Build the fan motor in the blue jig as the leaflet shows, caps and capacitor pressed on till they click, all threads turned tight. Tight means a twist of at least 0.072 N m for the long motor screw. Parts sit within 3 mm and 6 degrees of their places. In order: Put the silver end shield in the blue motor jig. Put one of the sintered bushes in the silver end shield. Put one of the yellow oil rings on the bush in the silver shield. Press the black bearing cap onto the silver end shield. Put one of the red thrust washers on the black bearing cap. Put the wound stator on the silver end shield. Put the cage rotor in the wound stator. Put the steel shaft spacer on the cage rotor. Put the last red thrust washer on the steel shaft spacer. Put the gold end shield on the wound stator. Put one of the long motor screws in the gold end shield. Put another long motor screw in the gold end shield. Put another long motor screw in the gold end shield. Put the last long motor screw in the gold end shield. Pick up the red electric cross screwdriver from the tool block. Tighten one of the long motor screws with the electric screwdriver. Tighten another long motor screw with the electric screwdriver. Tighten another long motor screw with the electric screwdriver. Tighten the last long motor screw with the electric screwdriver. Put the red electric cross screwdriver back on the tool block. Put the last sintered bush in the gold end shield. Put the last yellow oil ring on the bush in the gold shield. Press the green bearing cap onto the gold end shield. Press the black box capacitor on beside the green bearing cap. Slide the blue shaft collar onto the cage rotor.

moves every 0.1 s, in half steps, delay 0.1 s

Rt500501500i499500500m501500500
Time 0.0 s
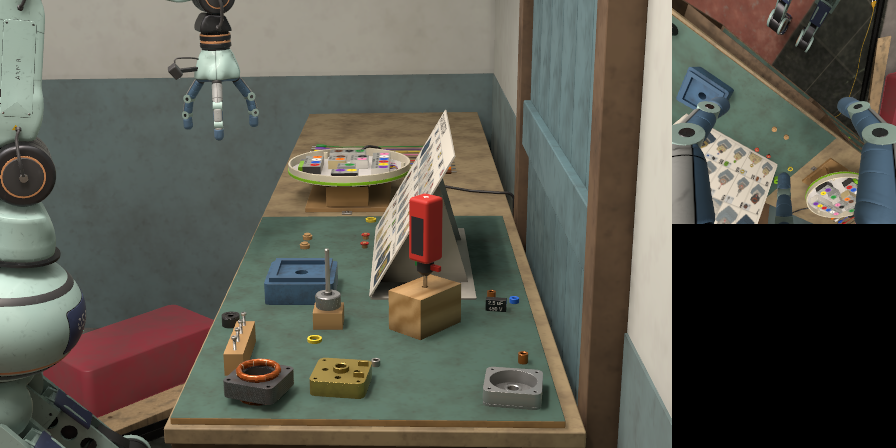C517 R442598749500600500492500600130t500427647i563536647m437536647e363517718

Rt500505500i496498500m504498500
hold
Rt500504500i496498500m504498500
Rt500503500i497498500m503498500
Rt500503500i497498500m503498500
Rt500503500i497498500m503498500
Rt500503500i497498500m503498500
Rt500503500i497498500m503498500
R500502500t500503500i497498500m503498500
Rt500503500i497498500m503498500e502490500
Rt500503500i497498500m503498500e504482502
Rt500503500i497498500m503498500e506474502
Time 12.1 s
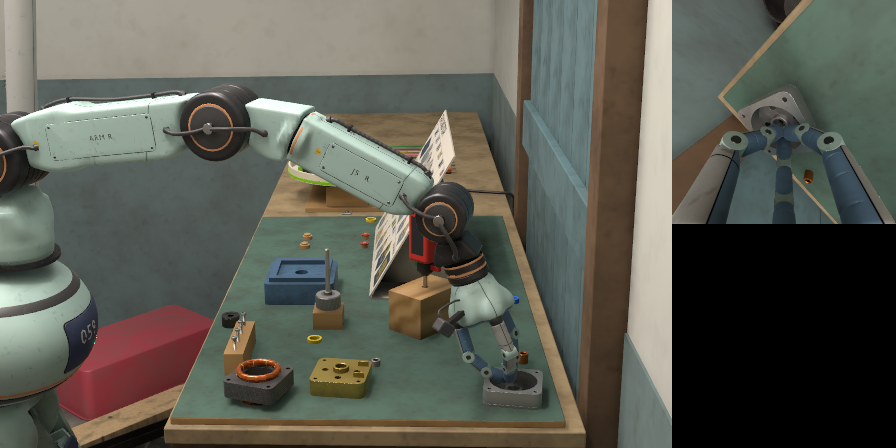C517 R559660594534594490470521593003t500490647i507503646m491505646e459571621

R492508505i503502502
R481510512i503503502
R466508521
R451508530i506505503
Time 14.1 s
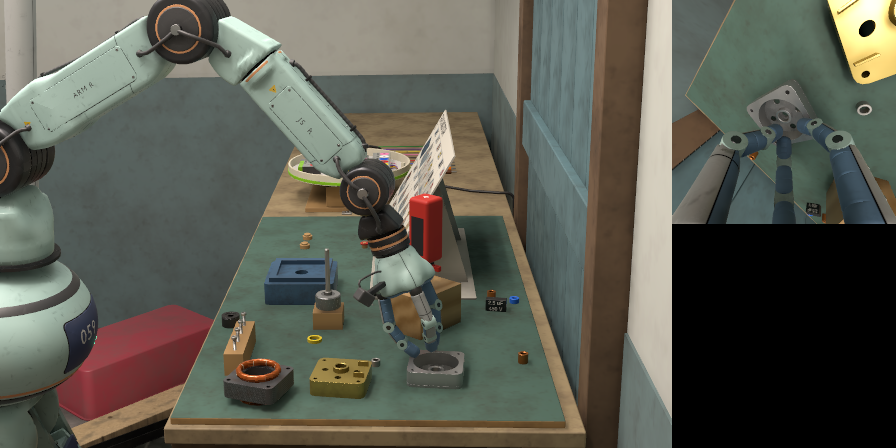C517 R533654611534594490471520593011t500490647i516511650m491505647e448537630

hold
R500496500i497498499
R500494500i499499499
hold
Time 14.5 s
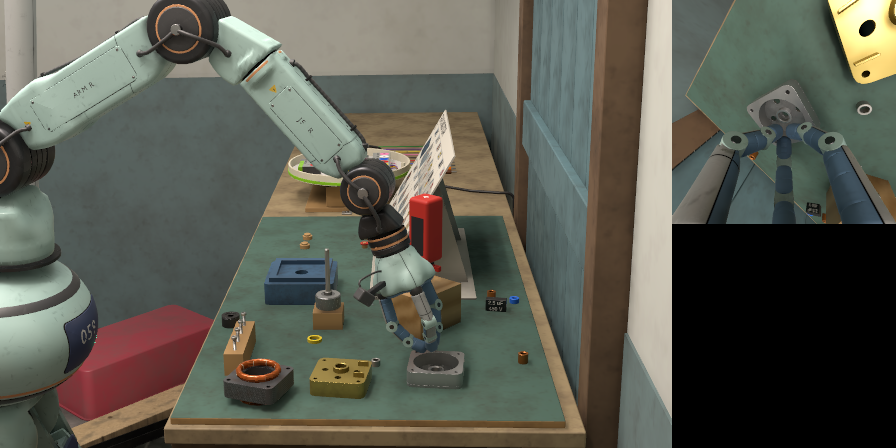C517 R533654611534594490471520593004t500490647i509505647m491505647e448537630

hold
hold
B500498500
B499491501
R500500498 B499483502
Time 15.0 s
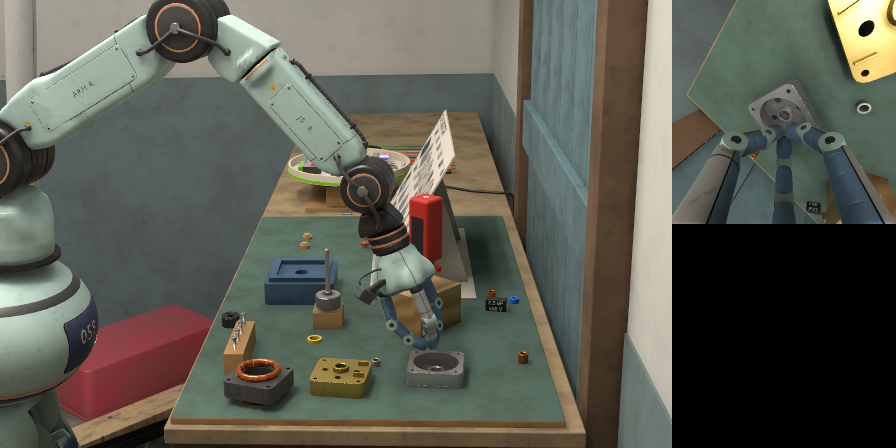C517 R533654610534594490471520593004t500490647i509505647m491505647e448537629

B498476502
B498473502
B498474502
B498479502
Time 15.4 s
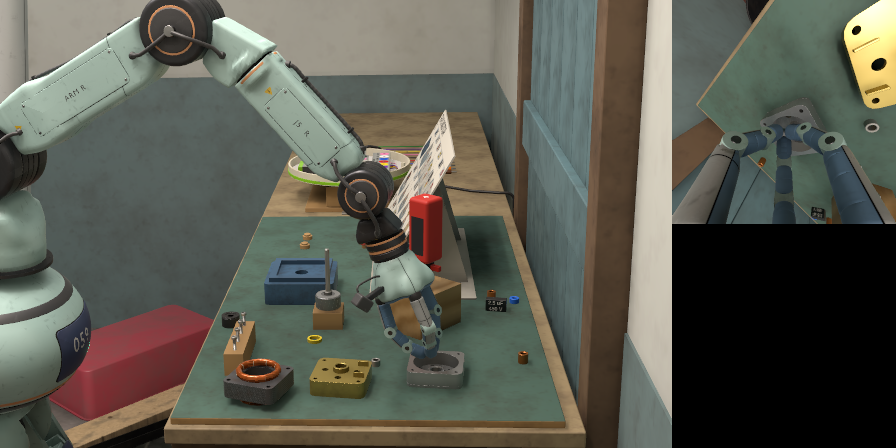C517 R531654600534594491470520593004t500490647i509505647m491505647e446537618

B499487502
hold
hold
hold
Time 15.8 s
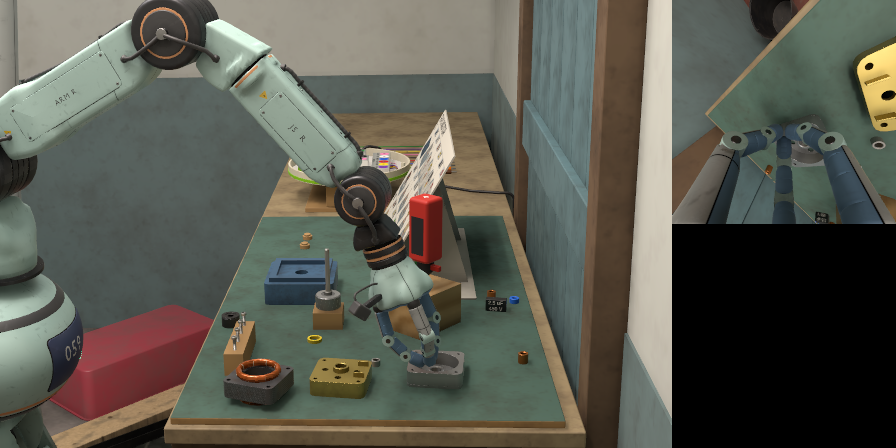C517 R531654596534594491470520593004t500490647i509505647m491505647e446537615

hold
hold
hold
hold
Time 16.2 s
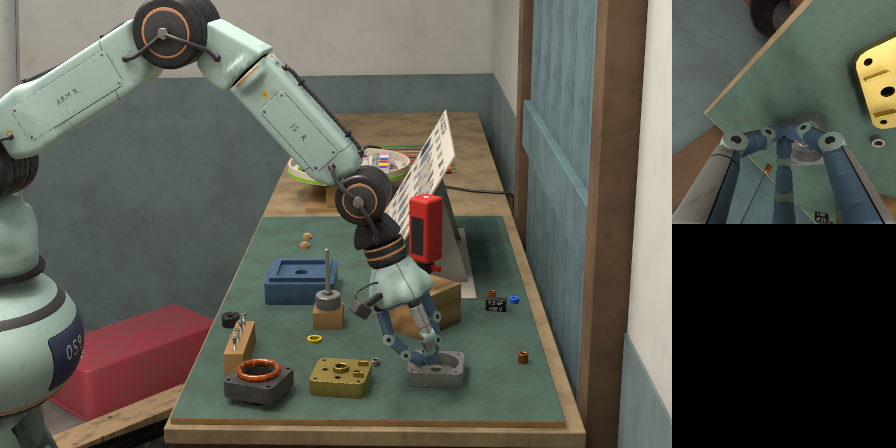C517 R531654597534594491470520593004t500490647i509505647m491505647e446537615

R503498506504508504500t500498500i502501500m498501500
R507496513507514509500t500486500i512507500m488507500
R511496517511520513500t500474500i523513500m478513500
R512496521513526515500t500465500i531518500m469518500
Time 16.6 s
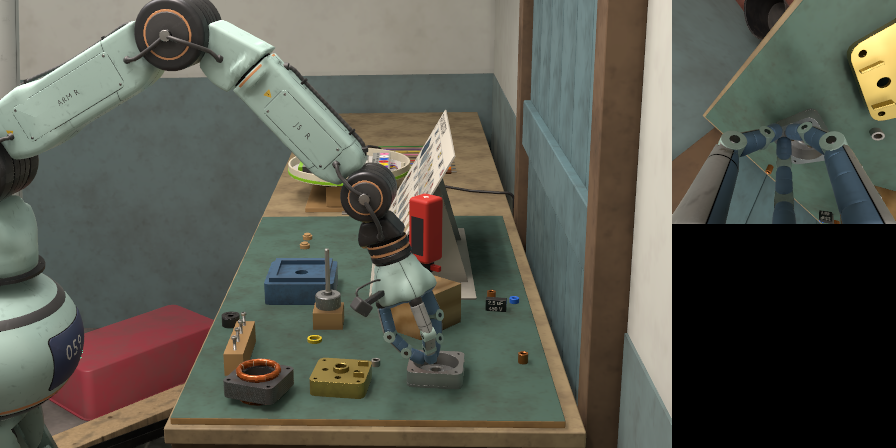C517 R532653599529595492476515596017t500483647i514508646m486508647e447539616

R512496523511528515500t500462500i534520500m466520500
R512494523511528515500t500469500i529517500m470517500
R512494521511528517500m481511499
R512494521509528517500
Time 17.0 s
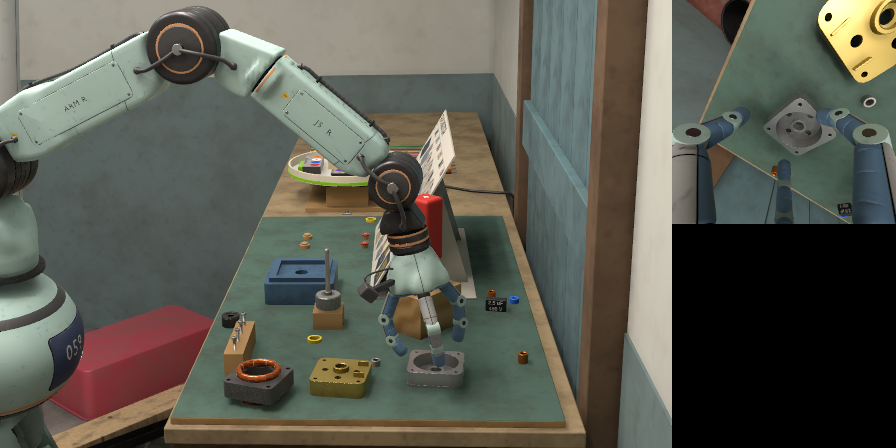C517 R534652604516599495495505600102t500440647i550529647m450529648e451545618

R512496523509528517500
R512496521507526517500
R511496517505522512500
R507498511503516508500
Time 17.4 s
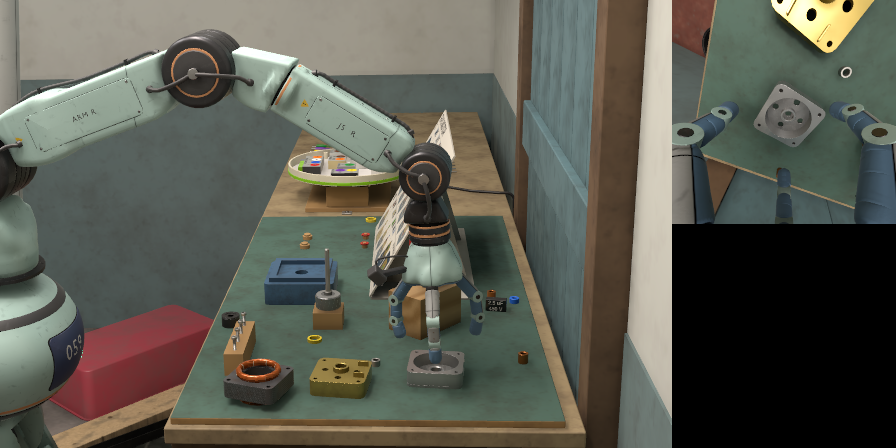C517 R536651608503600499515501599113t500436647i556532647m444532647e455554619

R503498506504508504500
R502500502502502502500
hold
hold
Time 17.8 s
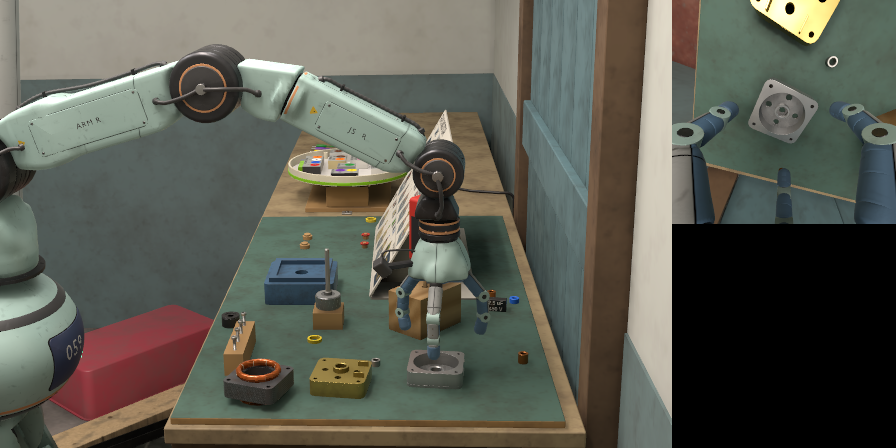C517 R537650609500600500521500598113t500436647i556532647m444532646e456557619

hold
R498512502500498500500
R496526504500494500500
R494540505500492500500
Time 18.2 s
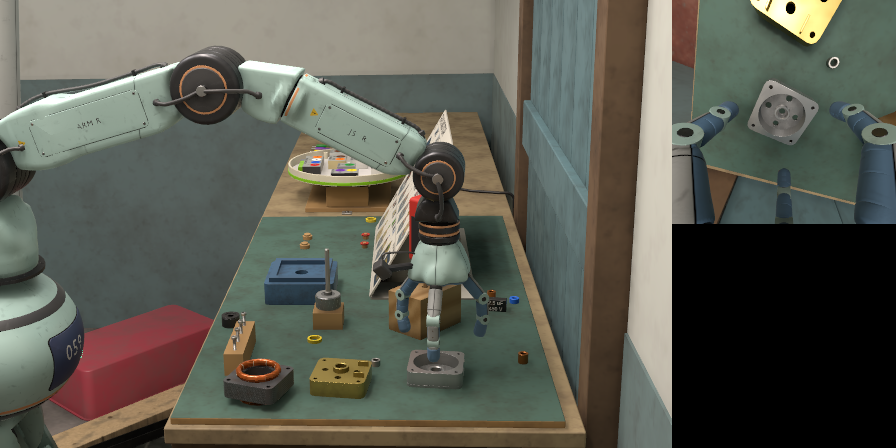C517 R536653610500600500519500598113t500436647i556532647m444532646e457557619

R496544506
R498536504500498500500
R500524500
hold
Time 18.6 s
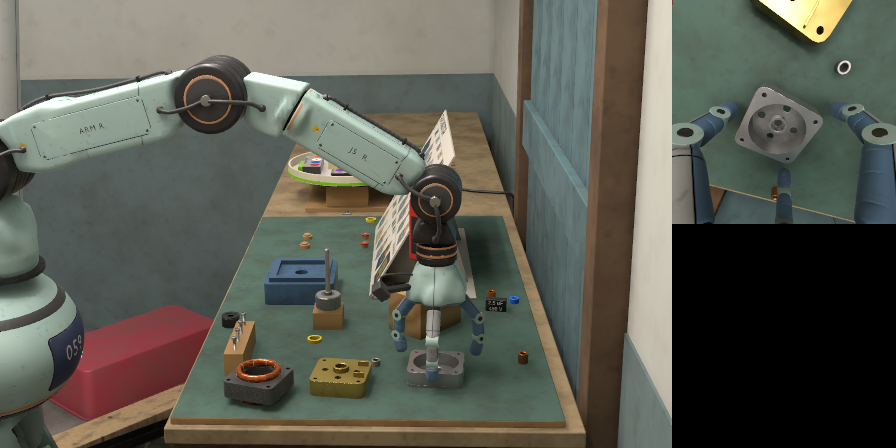C517 R536661610500600500516500599113t500436647i556532647m444532646e458561619

hold
hold
Rt500505499i497498499m505497500
hold
Ri496498500
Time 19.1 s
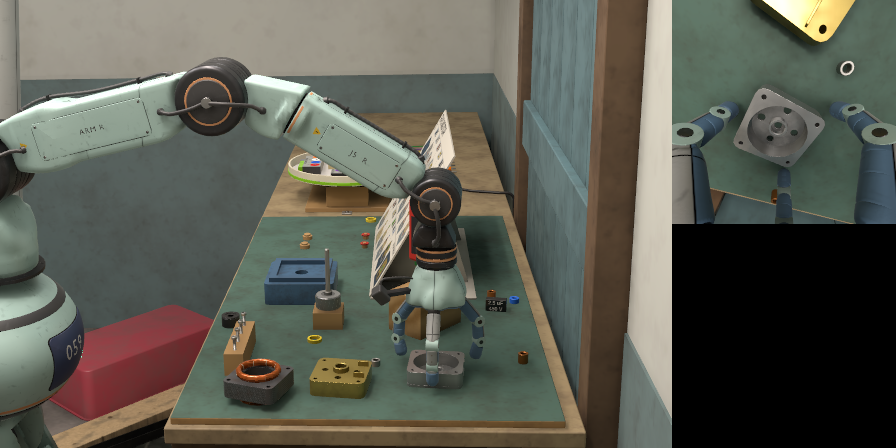C517 R536661610500600500516500599109t500438647i554532647m446531646e458561619

Rt500502500i495497500m505497500
Ri495497500m505497500
Rt500497500i495497500m505497500
Ri495497500m505497500
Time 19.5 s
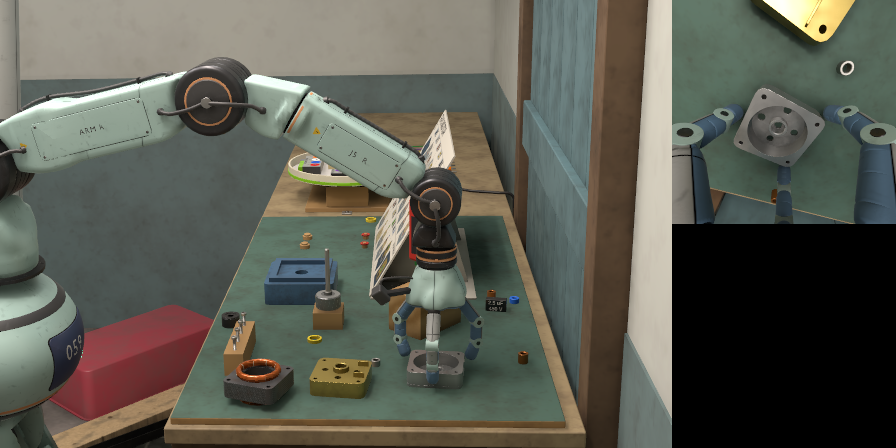C517 R536661610500600500516500599098t500440646i548528646m453527646e458561619

Rt500497500i495497500m505497500
Ri499499500m501500500
Rt500509500i492496500m508496500
Rt500518500i482490498m518490498
Rt500525498i472484494m528484494
Rt500523498i469483493m531483493
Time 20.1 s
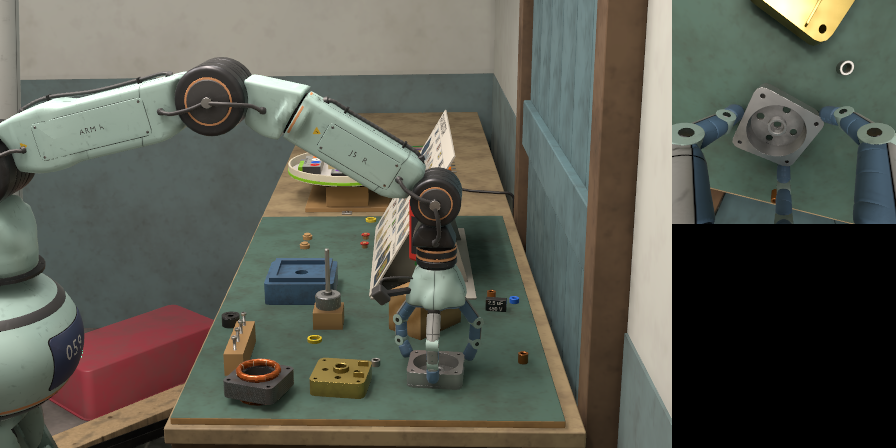C517 R536661610500600500516500599090t500444647i546525646m455525646e458561619

hold
R500492502i470484493
R500478502500498500500m531485493
R494452505i470485493
R483426515
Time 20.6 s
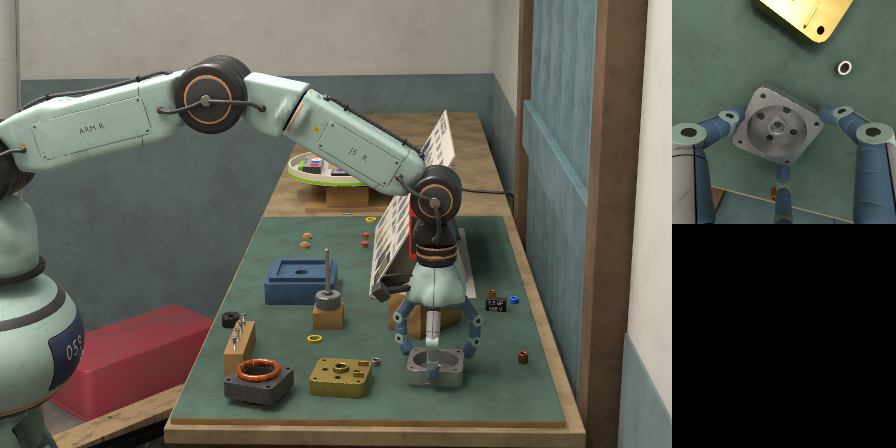C517 R536658611500600500516500599090t500445647i545525646m455525646e457557620

R468410527500498500500
R454412540
R444424549500498500500
R437434557500498500500
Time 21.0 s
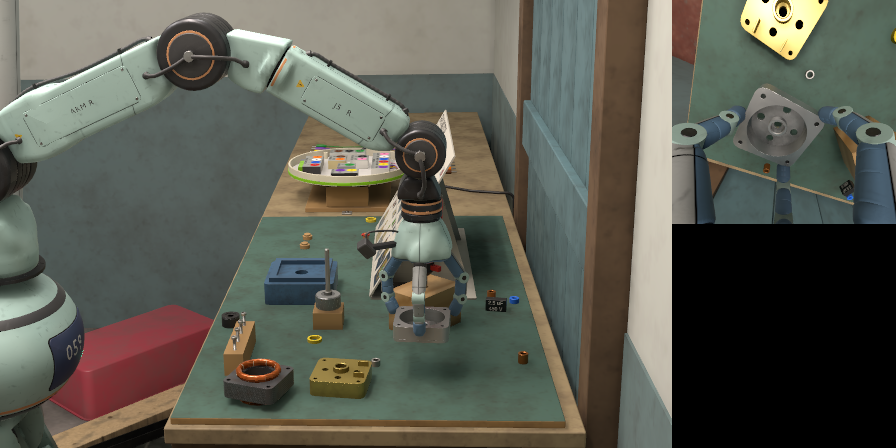C517 R528640617500600500515500599090t500445647i545525646m455525646e448537624

R434444563500496502500
R432450568i469486493
R430456572500498502500
R431464574500498500500
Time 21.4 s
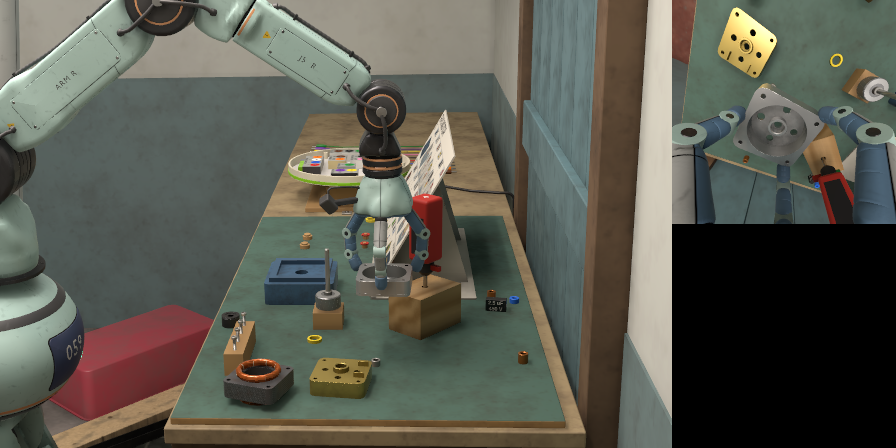C517 R513629631501600500513500599089t500445647i545525646m455525646e435521631

R433470579
R437474583500498502500
R438478587502496502500
R440484589
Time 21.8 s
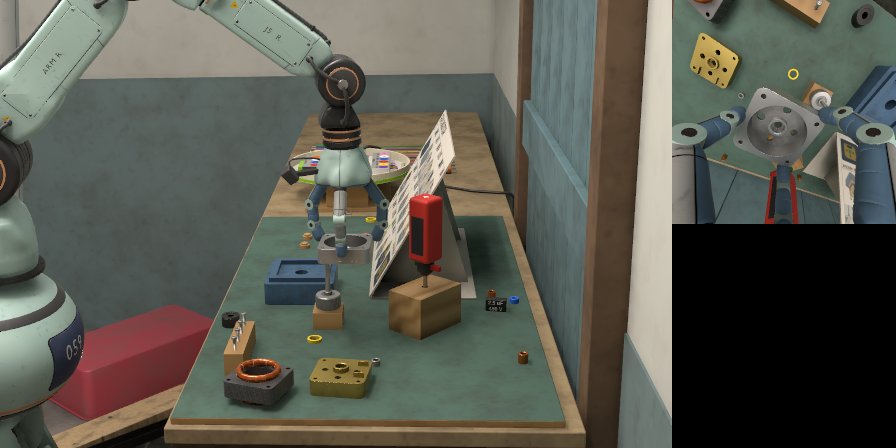C517 R499622649501600499511501599089t500445647i545525646m455525646e425512638

R446490590500498502500m532486493
R452496594500498502500
R458504599
R463512599502496500500
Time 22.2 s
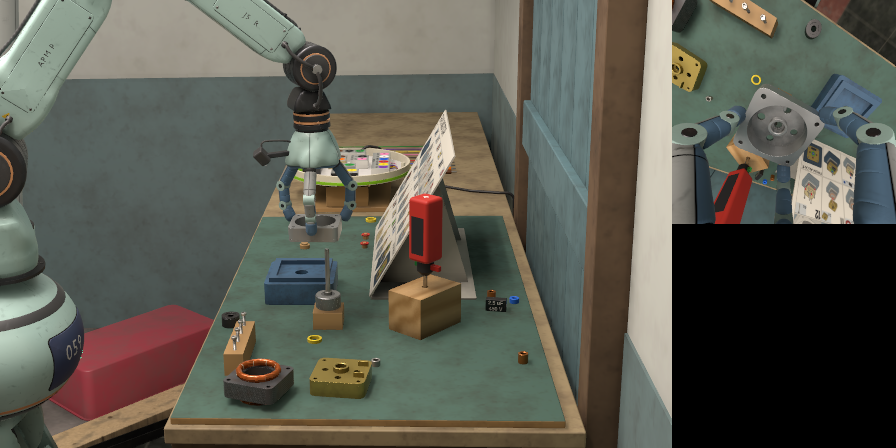C517 R487621668500600499509501600089t500445647i545525646m455526647e419509645

R471524600
R480534597
R488548589500498502500
R495566578500496500500i468486492m532486492
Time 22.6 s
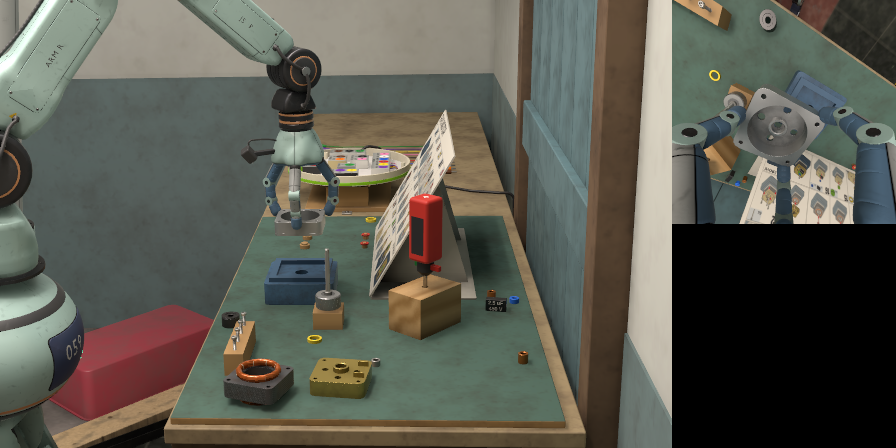C517 R482627690500600499507501600089t500445647i545525646m455526647e422514656

R499572558
R501568534502498500500
R501554514i469487493m531486493
R500536504
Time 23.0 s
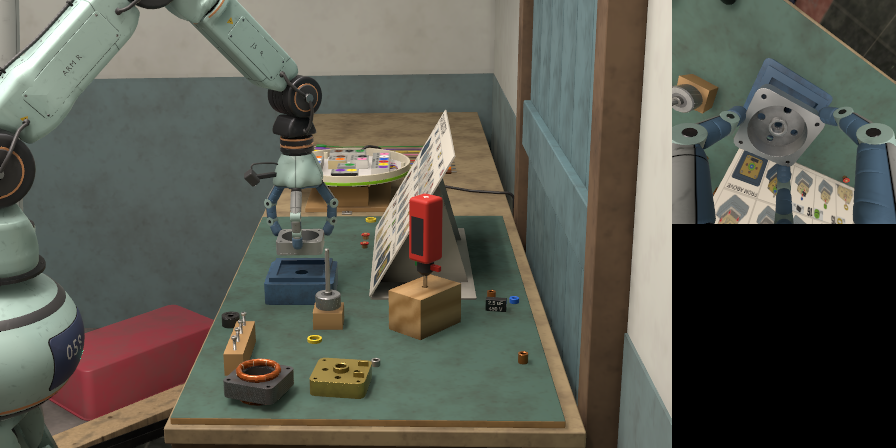C517 R481642701500600499505501600089t500446647i545526646m455526646e428522664

R500518500
R500506500
hold
hold
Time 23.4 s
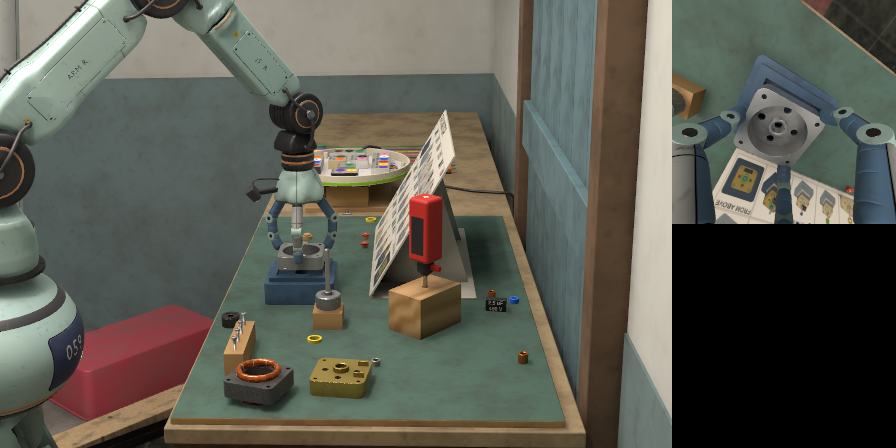C517 R481646701500600500505500600089t500446647i545526646m455526647e429524664

Ri468486493m532487493
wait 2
R500500500
R500502500
R500504500
R498504500500502500500
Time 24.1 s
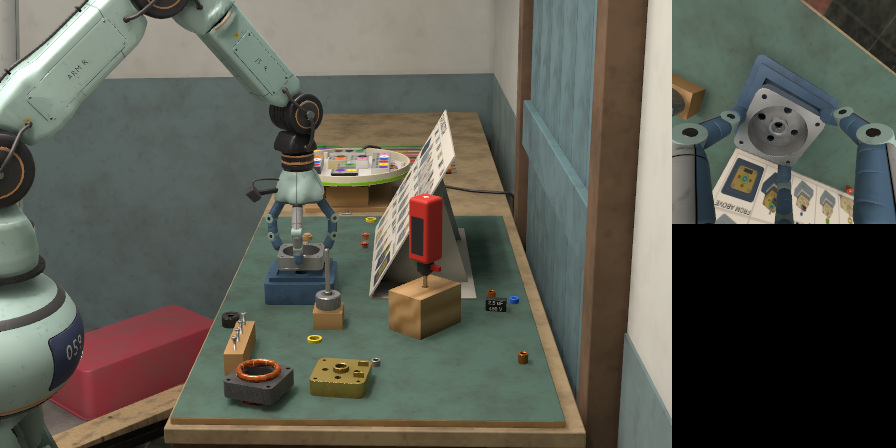C517 R481647701500600500505500600090t500446647i545526647m455526647e430524664

R498506500
R500506500
R500506500
R500508500
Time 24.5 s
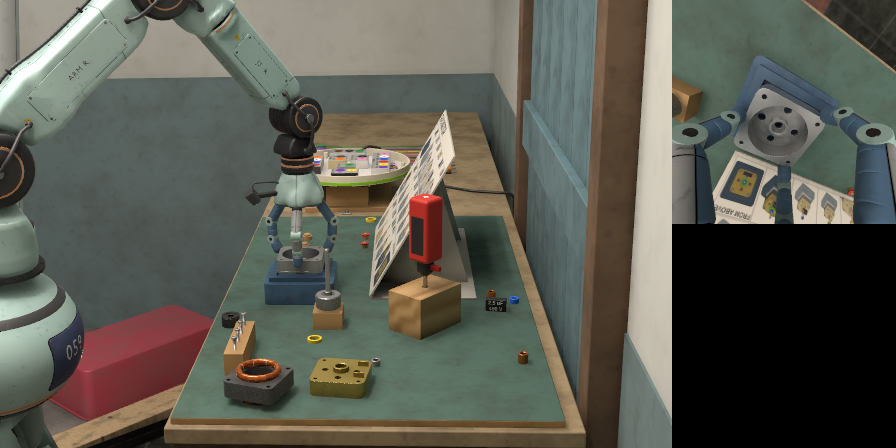C517 R481648701500600500506500600090t500446647i545526647m455526647e430525665

R500508500t500520497i467487492m532487492
R500506500
R500506498
R500508500
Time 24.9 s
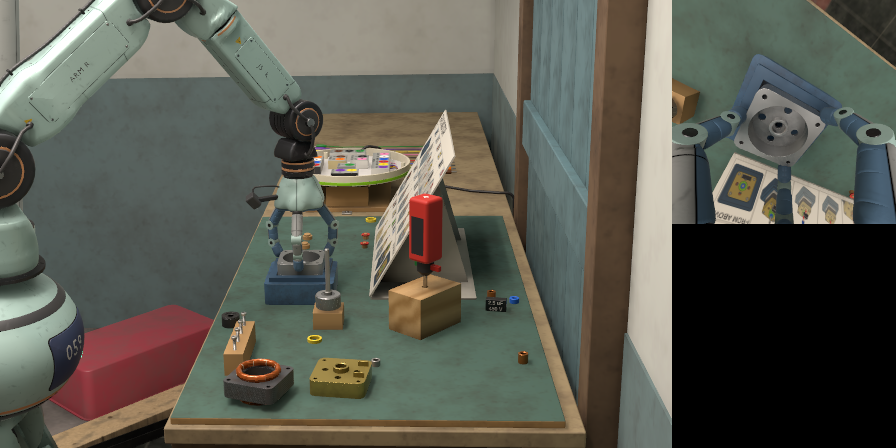C517 R481650701500600500506500600089t500447647i545527646m455527646e431526665

R500506500
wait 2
R500502500t500509499i483493498m517493498
Rt500499500i500500501m501500500
Rt500498500i502501500m498501500
R500500500t500496500i503502500m497502500
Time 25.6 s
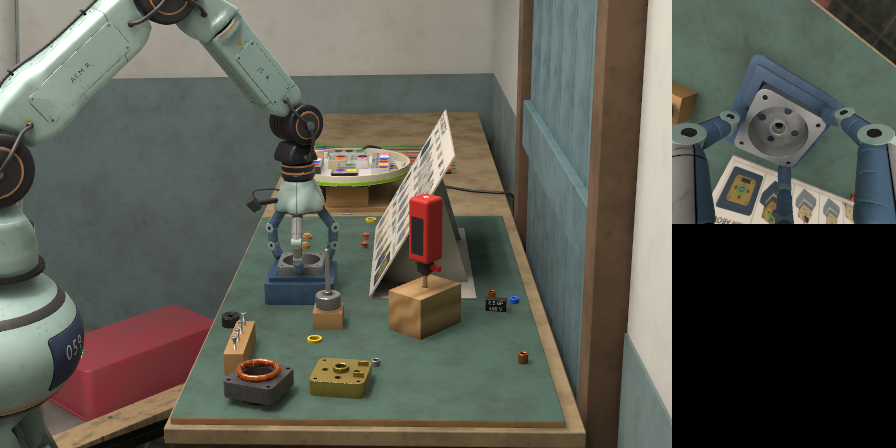C517 R481651701500600500506500600093t500445646i547528647m453528646e431526665

R500490500t500495500i504502500m496502500
R500478500i504502500m496502500
R500476500t500498500i503501500m497501500
R498480500m499500500
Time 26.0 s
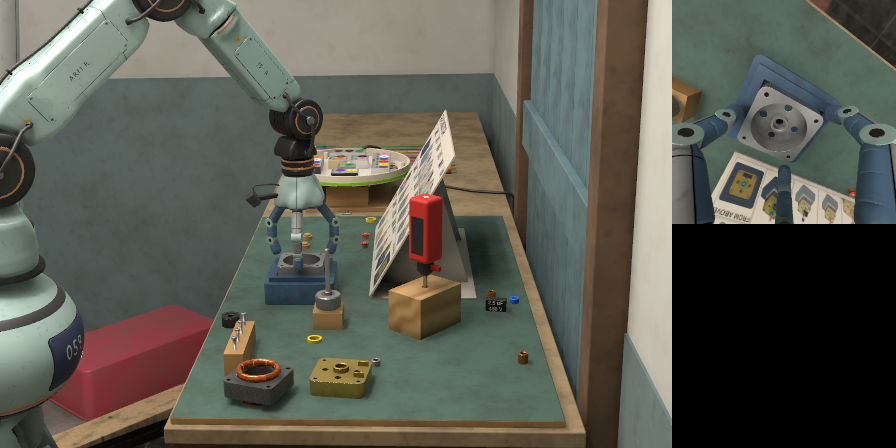C517 R481647701500600500506500600102t500440646i550530647m449530646e430524664

Ri501499500
R500496500
hold
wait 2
R498486496500500498500t500512500i490494500m511494500
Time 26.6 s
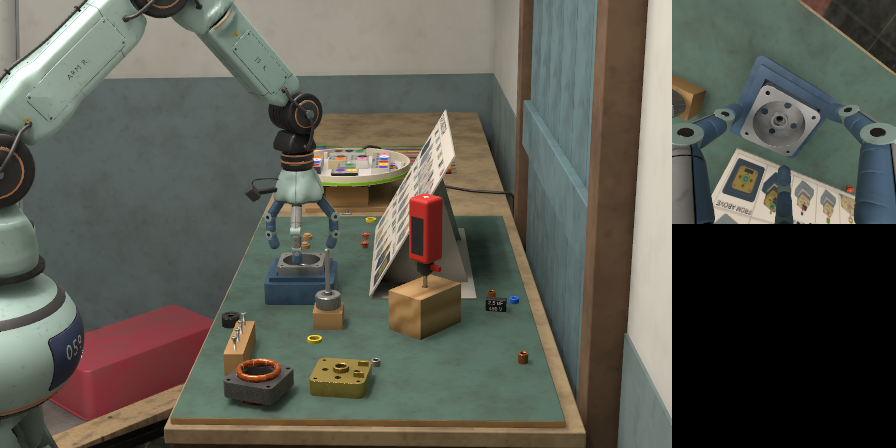C517 R481646701500600500506500600102t500441646i551529647m449530646e429524664

R495468488502502496500
R485446467503502492500i490494500m510494500
R481434444503502490500t500505500i490494500m510494500
R486432425503504490500t500504500i489494500m510494500
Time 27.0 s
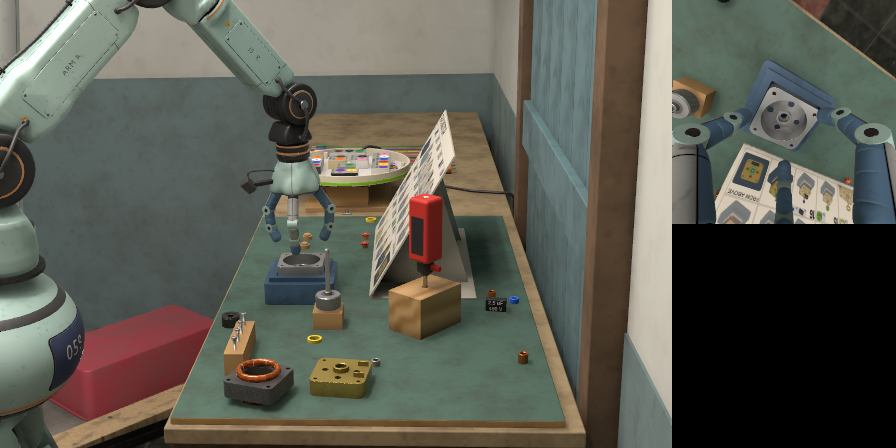C517 R480639697504600501507499600081t500452647i542524647m458524646e425518660

R499440412503504488500t500511500i489494500m510494500
R520450407503504488500t500512500i489494500m510494500
R538460409503504490500t500512500i489494500m510494500
R554470412503502490500t500512500i489494500m510494500
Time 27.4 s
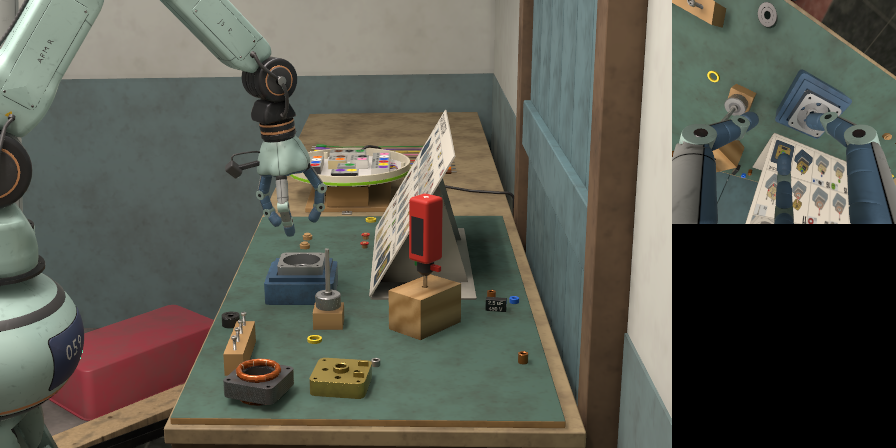C517 R481625677513599504510494599053t500463647i529517647m471517647e413505645

R565478415503502488500t500512500i489494500m510494500
R573486422503504488500t500512500i489494500m511494500
R580490429503504488500t500512500i490494500m511494500
R584496433503504488500t500511500i494497500m505497500
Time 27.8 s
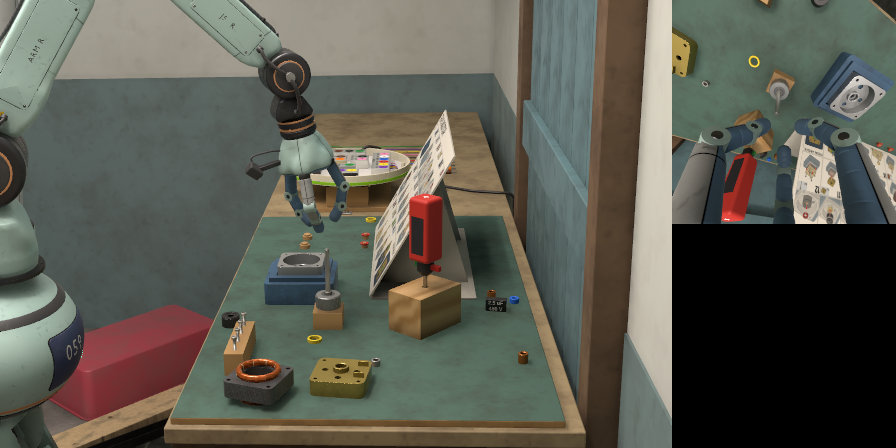C517 R496621659521597507511490599025t500478647i517510647m483510647e417507638

R588500435503504488500t500505500i496498500m505497500
R589504439503504486500t500501499i497498499m502498499
R589510443503504486500t500505498i491495496m509494496
R591514445503504488500t500502500i500500499m501499500
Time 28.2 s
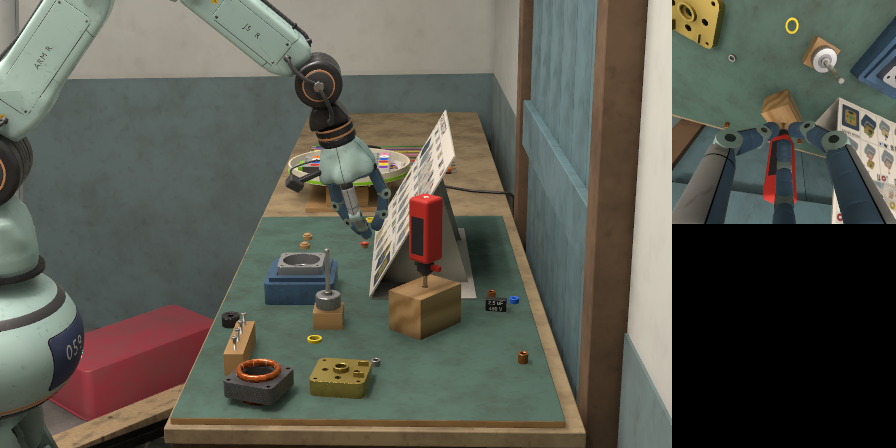C517 R516621646530595509513486598012t500485646i511507647m488507647e427513633

R595518446505504488500
R595522450505504486500
R594526452505504486500i502501501
R592532456505504486500
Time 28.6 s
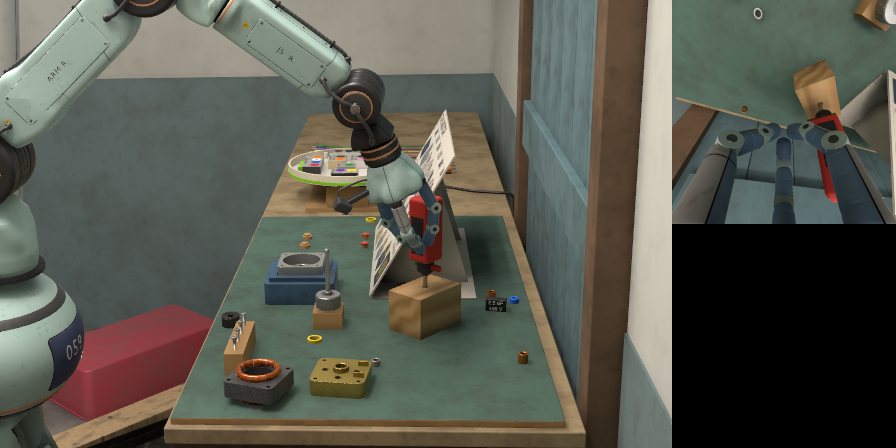C517 R536625634538592512514482597010t500487647i511507646m489506647e439525627

R590540457505504486500
R588548461505504486500
R585558463505504486500
R575570470505502486500
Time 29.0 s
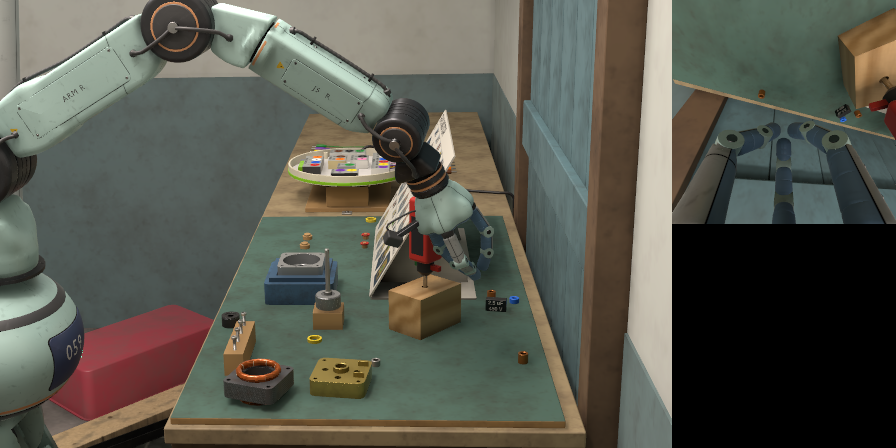C517 R556634625546588514515477596010t500487647i512507647m489506647e451543622

R562578475505502488500
R542576483503504488500
R525568494503502490500
R512550499502502494500
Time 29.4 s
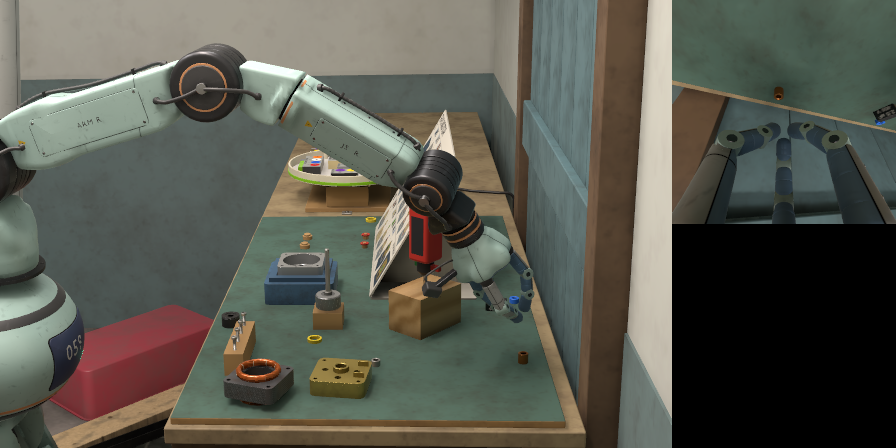C517 R568650620553583516515473595010t500487647i512507647m489506647e457560619

R504532500502502496500
R500516502
hold
hold
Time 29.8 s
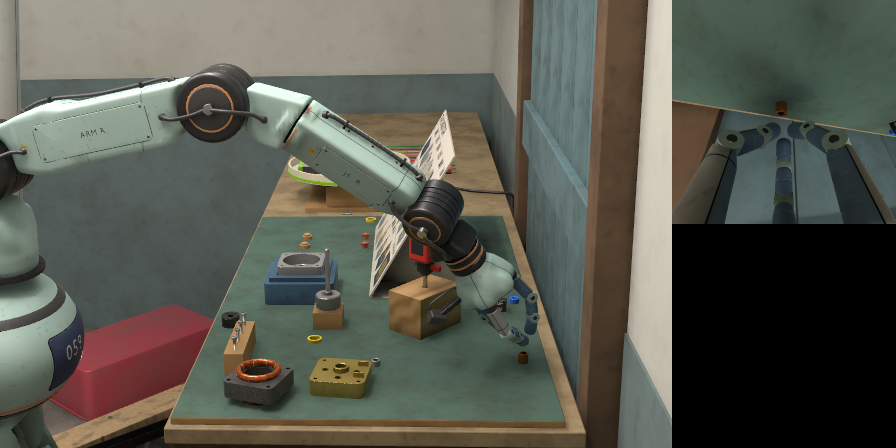C517 R569656620555582516515471595010t500487647i512507647m489506647e458563619

hold
R500500500
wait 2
R514506501
R526514504
R528526504
